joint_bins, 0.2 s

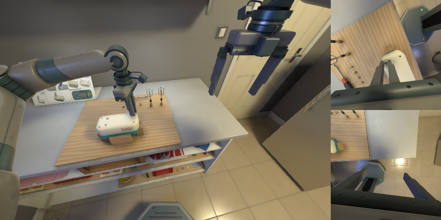R joints 127 47 -91 117 -56 101 -107, 451 -225 1194, 0 0 -100, 0 -100 0, 128. L joints 96 39 -84 115 98 -97 -19, 534 162 1012, 0 0 -100, -99 11 0, 14. Torso joints 671. Base. Camera 138 0 1401, 73 0 -69, 0 -100 0

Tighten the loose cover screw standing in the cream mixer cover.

128 128 128 128 128 128 128 255 131 128 124 128 129 131 205 29 128 128 128 128
